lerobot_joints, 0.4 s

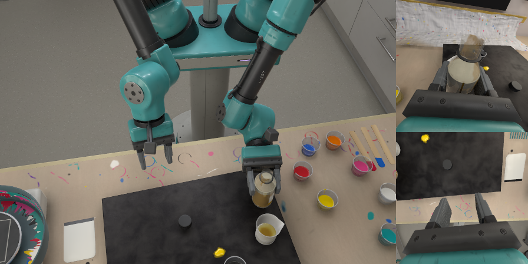R joints -7 32 115 -60 23 -135, 659 -209 199, 38 3 -93, 21 -98 5, 52. L joints -20 56 107 23 -64 149, 730 49 140, 98 -4 -17, -6 -100 -6, 50. Camera 1159 -149 957, -60 5 -80, 9 100 0
{"right_j1.pos": -7.4, "right_j2.pos": 31.9, "right_j3.pos": 115.3, "right_j4.pos": -60.1, "right_j5.pos": 22.7, "right_j6.pos": -134.7, "right_grip.pos": 55, "left_j1.pos": -19.5, "left_j2.pos": 56.2, "left_j3.pos": 106.7, "left_j4.pos": 22.7, "left_j5.pos": -63.8, "left_j6.pos": 149.4, "left_grip.pos": 53}

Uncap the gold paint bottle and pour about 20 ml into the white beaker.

{"right_j1.pos": -7.4, "right_j2.pos": 31.9, "right_j3.pos": 115.3, "right_j4.pos": -60.1, "right_j5.pos": 22.7, "right_j6.pos": -134.7, "right_grip.pos": 55, "left_j1.pos": -19.1, "left_j2.pos": 59.8, "left_j3.pos": 106.9, "left_j4.pos": 19.9, "left_j5.pos": -70.5, "left_j6.pos": 155.0, "left_grip.pos": 46}
